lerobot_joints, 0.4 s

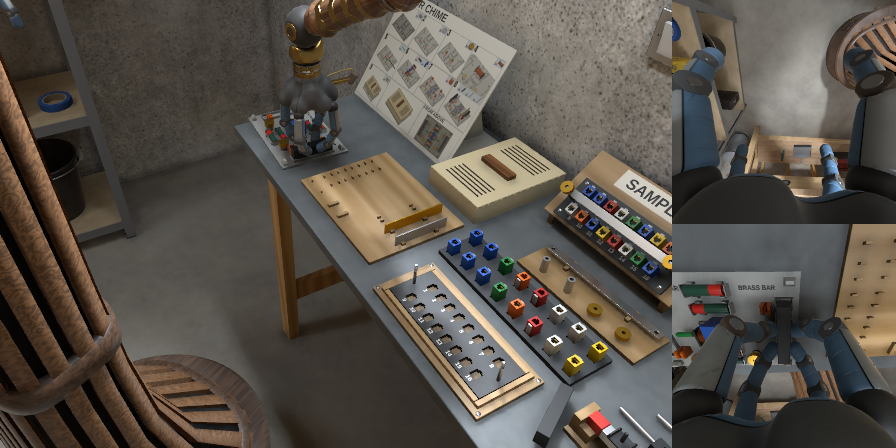R joints 28 79 -123 98 72 -60 -116, 598 -81 39, 1 -1 -100, -97 -26 0, 28, tips 0 -24 178, 23 1 177, 1 23 178, -23 -1 178. L joints 3 75 94 125 -75 -96 -15, 293 654 277, 0 0 -100, 39 -92 0, 195, tips 0 110 179, 110 0 179, 0 -110 179, -110 0 179. Torso joints 532. Base. Camera -300 -779 788, 61 43 -66, 57 -82 0
{"right_j1.pos": 27.9, "right_j2.pos": 79.1, "right_j3.pos": -123.2, "right_j4.pos": 98.1, "right_j5.pos": 71.5, "right_j6.pos": -60.0, "right_j7.pos": -116.2, "right_grip.pos": 14, "right_thumb_x.pos": 0.0, "right_thumb_y.pos": -24.3, "right_thumb_z.pos": 177.8, "right_index_x.pos": 23.3, "right_index_y.pos": 0.7, "right_index_z.pos": 177.5, "right_middle_x.pos": 1.2, "right_middle_y.pos": 22.9, "right_middle_z.pos": 177.9, "right_ring_x.pos": -22.8, "right_ring_y.pos": -1.3, "right_ring_z.pos": 177.7, "left_j1.pos": 2.8, "left_j2.pos": 74.7, "left_j3.pos": 93.7, "left_j4.pos": 125.4, "left_j5.pos": -75.2, "left_j6.pos": -95.9, "left_j7.pos": -15.2, "left_grip.pos": 100, "left_thumb_x.pos": 0.0, "left_thumb_y.pos": 109.8, "left_thumb_z.pos": 178.8, "left_index_x.pos": 109.8, "left_index_y.pos": 0.0, "left_index_z.pos": 178.8, "left_middle_x.pos": 0.0, "left_middle_y.pos": -109.8, "left_middle_z.pos": 178.8, "left_ring_x.pos": -109.8, "left_ring_y.pos": 0.0, "left_ring_z.pos": 178.8, "t1.pos": 532.2, "forward.pos": 0.0, "left.pos": 0.0, "turn_left.pos": 0.0}

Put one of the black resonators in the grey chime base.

{"right_j1.pos": 27.9, "right_j2.pos": 79.0, "right_j3.pos": -123.2, "right_j4.pos": 98.0, "right_j5.pos": 71.3, "right_j6.pos": -59.9, "right_j7.pos": -116.1, "right_grip.pos": 6, "right_thumb_x.pos": 1.0, "right_thumb_y.pos": -15.3, "right_thumb_z.pos": 172.8, "right_index_x.pos": 11.7, "right_index_y.pos": -5.8, "right_index_z.pos": 171.5, "right_middle_x.pos": -7.0, "right_middle_y.pos": 11.4, "right_middle_z.pos": 171.4, "right_ring_x.pos": -10.4, "right_ring_y.pos": 4.7, "right_ring_z.pos": 171.3, "left_j1.pos": 2.8, "left_j2.pos": 74.7, "left_j3.pos": 93.7, "left_j4.pos": 125.4, "left_j5.pos": -75.2, "left_j6.pos": -95.9, "left_j7.pos": -15.2, "left_grip.pos": 100, "left_thumb_x.pos": 0.0, "left_thumb_y.pos": 109.8, "left_thumb_z.pos": 178.8, "left_index_x.pos": 109.9, "left_index_y.pos": 0.0, "left_index_z.pos": 178.8, "left_middle_x.pos": 0.0, "left_middle_y.pos": -109.9, "left_middle_z.pos": 178.8, "left_ring_x.pos": -109.9, "left_ring_y.pos": 0.0, "left_ring_z.pos": 178.8, "t1.pos": 532.3, "forward.pos": 0.0, "left.pos": 0.0, "turn_left.pos": 0.0}
